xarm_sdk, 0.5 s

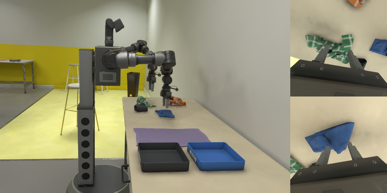R 504 -40 908, 1 -3 -100, 16 -99 3, 56. L 441 299 972, 0 0 -100, 17 -99 0, 60. Base. Camera 56 -1819 1385, 15 96 -22, 99 -14 5
right.set_servo_cartesian([503.6, -39.7, 908.2, 178.5, -0.2, 9.1])
right.set_gripper_position(432)
left.set_servo_cartesian([441.1, 298.9, 972.3, -179.9, -0.1, 9.7])
left.set_gripper_position(463)
base.move(0.0, 0.0, 0.0)

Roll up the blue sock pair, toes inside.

right.set_servo_cartesian([506.2, -62.7, 914.1, 191.7, 0.0, 8.0])
right.set_gripper_position(463)
left.set_servo_cartesian([441.1, 299.2, 972.2, -179.9, -0.1, 9.7])
base.move(0.2, 0.0, 0.0)
